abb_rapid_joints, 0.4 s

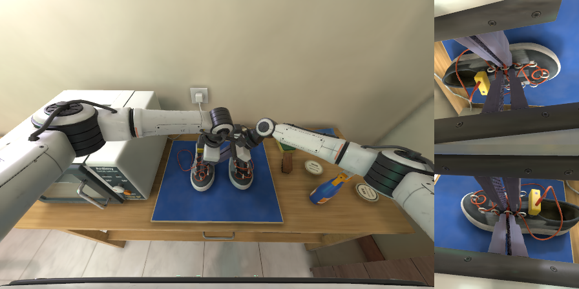R joints 63 27 -83 73 108 -50 -64, 514 17 86, -1 70 -71, 100 3 1, 4. L joints 81 8 -100 80 -112 87 -14, 512 51 101, 21 23 -95, -98 2 -21, 11. Torso joints 363. Base. Head 0 49. Camera 148 0 609, 66 0 -75, 0 -100 0
T_ROB_R: MoveAbsJ [62.8,27.2,-82.7,73.5,107.9,-49.9,-63.5], vmax, fine, tool0;
T_ROB_R: g_MoveTo 4.4;
T_ROB_L: MoveAbsJ [81.1,8.3,-100.3,80.0,-112.1,86.7,-14.3], vmax, fine, tool0;
T_ROB_L: g_MoveTo 10.8;
Set_torso [362.9];
Set_base [0.0,0.0,0.0];
Set_head [0.1,48.7];

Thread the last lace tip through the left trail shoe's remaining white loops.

T_ROB_R: g_MoveTo 0.0;
T_ROB_L: MoveAbsJ [81.8,8.4,-99.8,80.6,-111.5,87.5,-14.2], vmax, fine, tool0;
T_ROB_L: g_MoveTo 11.4;
Set_base [-0.2,0.0,0.0];
Set_head [0.0,48.6];
